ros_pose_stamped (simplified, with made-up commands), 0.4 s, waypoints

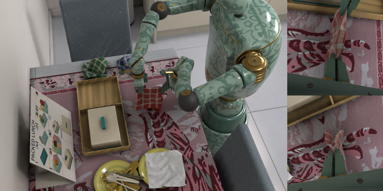R 517 14 163, -5 3 -100, -14 -99 -3, 3. L 401 32 160, 50 -6 -87, -14 -99 -1, 2. Base. Camera 697 1174 1629, -10 -61 -79, -98 19 -1
right_pose: {position: {x: 0.5174, y: 0.0143, z: 0.1634}, orientation: {x: -0.997, y: 0.070, z: 0.025, w: 0.015}}
right_gripper: {position: 0.0028}
left_pose: {position: {x: 0.4011, y: 0.0320, z: 0.1603}, orientation: {x: 0.963, y: -0.069, z: 0.259, w: 0.011}}
left_gripper: {position: 0.0024}
base: {forward: 0.0000, left: 0.0000, turn_left: 0.000}

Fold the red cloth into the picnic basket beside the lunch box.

right_pose: {position: {x: 0.5359, y: -0.0017, z: 0.1880}, orientation: {x: -0.982, y: 0.189, z: -0.006, w: 0.028}}
right_gripper: {position: 0.0010}
left_pose: {position: {x: 0.4288, y: 0.0444, z: 0.1854}, orientation: {x: 0.943, y: -0.189, z: 0.270, w: 0.029}}
left_gripper: {position: 0.0010}
